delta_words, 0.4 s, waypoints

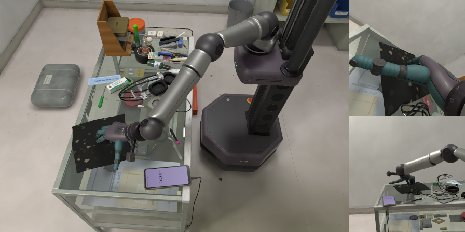R -237 868 485, -26 96 10, -93 -27 25, 94, tips 119 -3 46, 21 106 124, 4 107 125, -12 102 122, -27 82 111. Camera 1631, 0 81 58, 100 0 0

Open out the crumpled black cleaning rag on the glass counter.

R down 25 tipnear 2 tipleft 4 close 1i500500500m500500500r500500500l500504499
